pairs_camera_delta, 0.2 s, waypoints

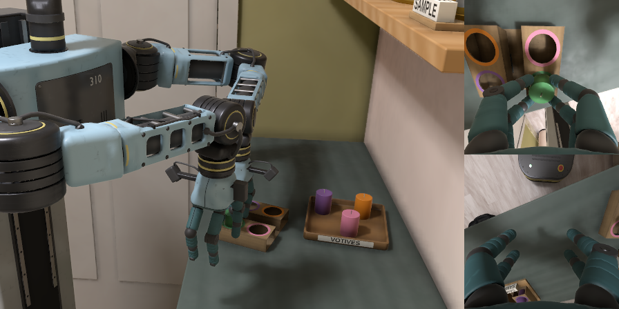R -28 149 875, -3 92 40, 40 -36 84, 74, tips 19 -45 131, 19 45 131, -19 44 131, -19 -44 131. L 3 127 1091, -3 92 39, -41 34 -85, 22, tips 19 19 130, 19 -19 131, -19 -18 131, -19 18 130. Base. Camera 593, 3 -92 -39

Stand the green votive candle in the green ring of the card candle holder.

R: position x=+0 y=-1 z=+0 rotation rx=+0.1 ry=-0.4 rz=-0.2 grip=+1 thumb thumb_x=+0 thumb_y=+1 thumb_z=+0 index index_x=+0 index_y=+1 index_z=+0 middle middle_x=+0 middle_y=+0 middle_z=+0 ring ring_x=+0 ring_y=+0 ring_z=+0 | L: position x=+11 y=-26 z=-11 rotation rx=-0.2 ry=+0.4 rz=+0.3 grip=+32 thumb thumb_x=+0 thumb_y=+17 thumb_z=+0 index index_x=+0 index_y=-19 index_z=+0 middle middle_x=+0 middle_y=-19 middle_z=+0 ring ring_x=+0 ring_y=+19 ring_z=+0 | base forward=+0 left=+0 turn_left=+0.0
